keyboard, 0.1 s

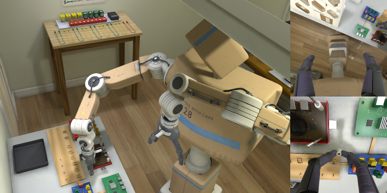R -211 1229 930, 1 100 1, 40 1 -92, 7, tips 0 -12 146, 0 12 146. L 120 862 752, 0 100 0, -75 0 67, 126, tips 0 75 146, 0 -74 147. Base. Camera 2095, 3 62 78, 100 -5 0

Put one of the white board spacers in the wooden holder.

R> f6 x7 thumb 0 1 -1
